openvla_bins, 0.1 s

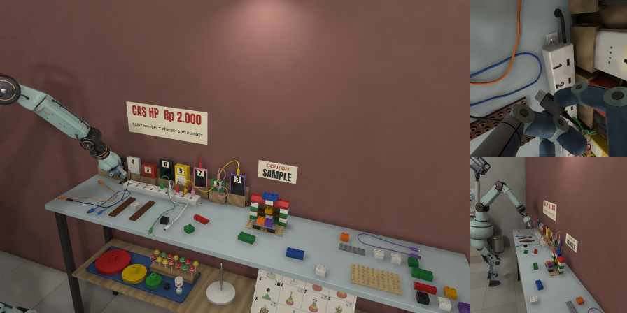R -539 92 1582, 24 66 71, 83 -52 20, 25, tips 0 28 99, 15 6 131, -15 6 131. Base. Camera 829, 4 -92 -39

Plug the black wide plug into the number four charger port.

134 128 127 131 122 115 18 128 128 128 128 128 128 128 128 128 128 128 128
